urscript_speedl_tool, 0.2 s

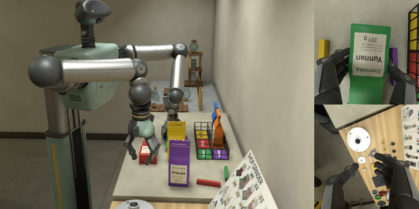R -59 548 1035, 0 100 0, 95 0 -32, 38, tips 0 -29 145, 23 27 146, 0 27 147, -23 27 146. L 84 786 1734, 4 91 42, 100 0 -10, 78, tips 0 52 145, 23 -44 147, 0 -43 147, -23 -43 147. Base. Camera 821, 0 32 95, 100 1 0

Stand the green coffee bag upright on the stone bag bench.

speedl(in_tool([-0.004, 0.003, 0.003, 0.00, 0.00, 0.00]), a=5) # right
rq_move(178) # right
set_thumb([0.000, 0.000, 0.000]) # right
set_index([0.000, 0.000, 0.000]) # right
set_middle([0.000, 0.000, 0.000]) # right
set_ring([0.000, 0.000, 0.000]) # right
speedl(in_tool([0.080, -0.005, -0.065, -0.13, -0.51, -0.11]), a=5) # left
rq_move(129) # left
set_thumb([0.000, 0.000, 0.000]) # left
set_index([0.000, 0.000, 0.000]) # left
set_middle([0.000, 0.000, 0.000]) # left
set_ring([0.000, 0.000, 0.000]) # left
set_base([0.000, 0.000, 0.00])
